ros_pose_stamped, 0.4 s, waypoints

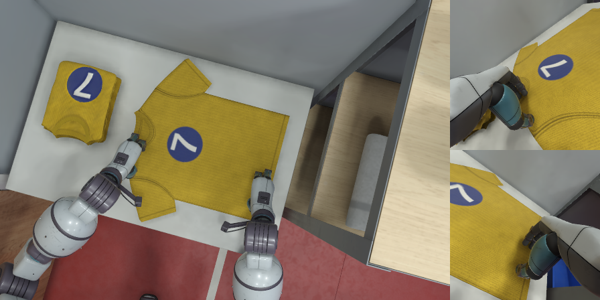R 733 -246 793, 0 0 -100, 100 -3 0, 54, tips 22 21 153, 30 95 155, 6 95 154. L 753 153 795, -1 0 -100, -100 4 1, 53, tips 22 -21 153, 30 -95 155, 6 -95 154. Base. Camera 736 -137 2134, 8 1 -100, 21 -98 0
right_pose: {position: {x: 0.7329, y: -0.2462, z: 0.7927}, orientation: {x: -0.719, y: -0.695, z: -0.001, w: 0.000}}
right_gripper: {position: 0.0536}
right_thumb: {thumb_x: 0.0217, thumb_y: 0.0211, thumb_z: 0.1531}
right_index: {index_x: 0.0297, index_y: 0.0951, index_z: 0.1549}
right_middle: {middle_x: 0.0059, middle_y: 0.0950, middle_z: 0.1544}
left_pose: {position: {x: 0.7534, y: 0.1531, z: 0.7948}, orientation: {x: 0.692, y: -0.722, z: -0.004, w: 0.001}}
left_gripper: {position: 0.0529}
left_thumb: {thumb_x: 0.0216, thumb_y: -0.0214, thumb_z: 0.1529}
left_index: {index_x: 0.0296, index_y: -0.0946, index_z: 0.1546}
left_middle: {middle_x: 0.0060, middle_y: -0.0947, middle_z: 0.1543}
base: {forward: 0.0000, left: 0.0000, turn_left: 0.000}

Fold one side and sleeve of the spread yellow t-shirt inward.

right_pose: {position: {x: 0.7329, y: -0.2462, z: 0.7844}, orientation: {x: -0.722, y: -0.692, z: -0.001, w: 0.001}}
right_thumb: {thumb_x: 0.0217, thumb_y: 0.0212, thumb_z: 0.1532}
right_index: {index_x: 0.0297, index_y: 0.0953, index_z: 0.1549}
right_middle: {middle_x: 0.0059, middle_y: 0.0958, middle_z: 0.1546}
left_pose: {position: {x: 0.7535, y: 0.1528, z: 0.7867}, orientation: {x: 0.692, y: -0.722, z: -0.004, w: 0.001}}
left_gripper: {position: 0.0534}
left_thumb: {thumb_x: 0.0217, thumb_y: -0.0210, thumb_z: 0.1530}
left_index: {index_x: 0.0296, index_y: -0.0956, index_z: 0.1547}
left_middle: {middle_x: 0.0060, middle_y: -0.0949, middle_z: 0.1543}
base: {forward: -0.0001, left: 0.0000, turn_left: 0.000}
